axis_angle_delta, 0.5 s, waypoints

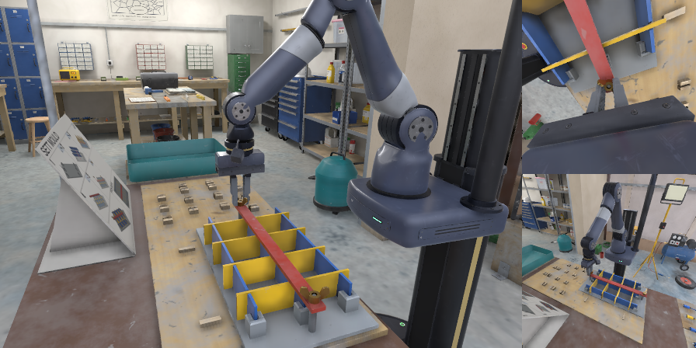R 489 -34 93, 0 0 -100, 100 2 0, 17. Base. Camera 664 752 434, -26 -91 -32, -96 28 1

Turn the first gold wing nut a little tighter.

position: 0.1 0.0 0.0; rotation: 0.03 -0.07 -1.00 0.5; gripper: 4.0
base: 0.0 0.0 0.0
